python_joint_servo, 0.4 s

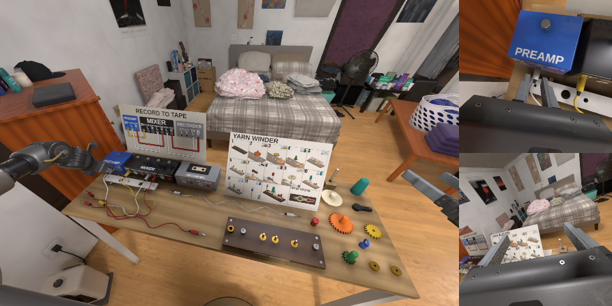R joints -33 58 51 144 -31 -19 -84, 450 -418 1148, 96 26 -7, 24 -95 -18, 110. L joints 64 69 -77 64 -44 -13 -105, 583 707 852, 48 23 -84, 0 -96 -27, 23. Torso joints 735. Base. Camera 140 13 1439, 74 11 -66, 15 -99 0
right.servo_j([-0.572, 1.009, 0.885, 2.519, -0.549, -0.329, -1.466])
right.gripper.move(0.110)
left.servo_j([1.111, 1.212, -1.342, 1.124, -0.771, -0.226, -1.828])
left.gripper.move(0.023)
torso.move(0.735)
base.move(0.000, 0.000, 0.000)

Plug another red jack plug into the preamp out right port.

left.servo_j([1.060, 1.330, -1.282, 1.377, -0.837, -0.380, -1.441])
left.gripper.move(0.029)
base.move(0.000, 0.000, -0.001)
